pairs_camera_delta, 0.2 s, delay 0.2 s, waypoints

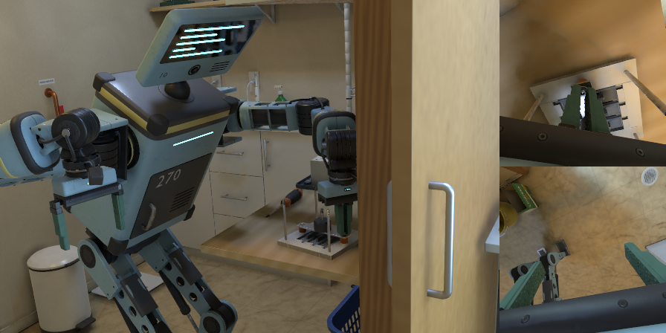R -306 130 1041, 8 96 26, -70 23 -68, 110. L 229 150 1294, 7 96 27, -95 15 -27, 8. Base. Camera 542, -7 -96 -26

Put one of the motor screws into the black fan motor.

R: position x=+0 y=+0 z=-1 | L: position x=+0 y=+0 z=+0 rotation rx=-0.2 ry=+0.0 rz=-0.1 grip=+6 | base forward=+0 left=+0 turn_left=+0.0
